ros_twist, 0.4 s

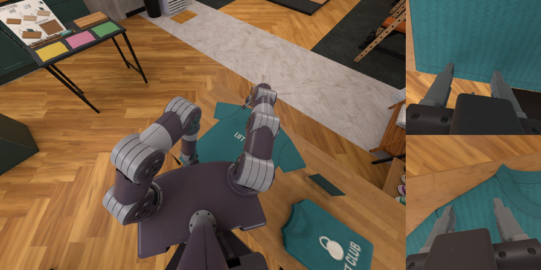R 559 -508 40, 15 -22 -96, -83 -56 0, 62. L 230 6 38, 0 1 -100, -83 -56 0, 60. Base. Camera 5 -16 862, 44 -9 -89, -21 -98 0

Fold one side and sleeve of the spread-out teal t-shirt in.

right_twist: {linear: {x: 0.007, y: -0.009, z: -0.009}, angular: {x: -0.01, y: -0.01, z: -0.02}}
right_gripper: {position: 0.059}
left_twist: {linear: {x: -0.009, y: -0.003, z: -0.005}, angular: {x: -0.01, y: 0.00, z: -0.05}}
left_gripper: {position: 0.060}
cmd_vel: {linear: {x: 0.000, y: 0.000}, angular: {z: 0.000}}
